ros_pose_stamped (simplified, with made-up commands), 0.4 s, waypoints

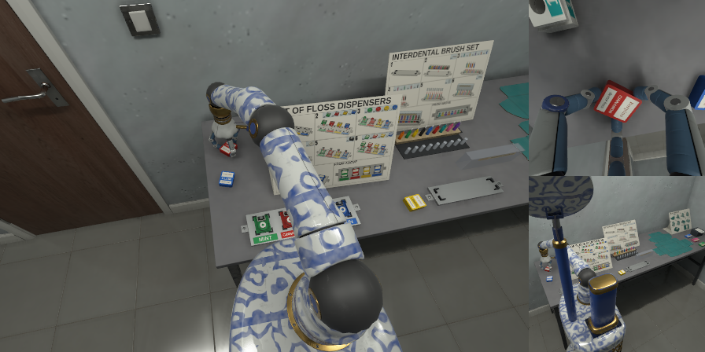R 673 164 17, 0 0 -100, -72 70 -1, 52, tips 0 -34 146, 31 18 146, -29 16 146. Base. Head -10 57. Camera 10 139 798, 54 -10 -83, -17 -98 0
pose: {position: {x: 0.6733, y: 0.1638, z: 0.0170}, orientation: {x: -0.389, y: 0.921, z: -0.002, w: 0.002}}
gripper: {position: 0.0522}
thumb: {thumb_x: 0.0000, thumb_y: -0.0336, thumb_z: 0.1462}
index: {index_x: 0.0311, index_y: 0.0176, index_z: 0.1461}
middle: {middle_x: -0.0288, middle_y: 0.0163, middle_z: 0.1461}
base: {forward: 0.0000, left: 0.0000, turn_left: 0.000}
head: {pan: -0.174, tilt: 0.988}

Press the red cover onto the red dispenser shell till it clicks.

pose: {position: {x: 0.6705, y: 0.1635, z: 0.0396}, orientation: {x: -0.381, y: 0.925, z: -0.002, w: 0.002}}
gripper: {position: 0.0366}
thumb: {thumb_x: 0.0000, thumb_y: -0.0251, thumb_z: 0.1445}
index: {index_x: 0.0194, index_y: 0.0120, index_z: 0.1434}
middle: {middle_x: -0.0174, middle_y: 0.0107, middle_z: 0.1427}
base: {forward: -0.0002, left: 0.0002, turn_left: 0.000}
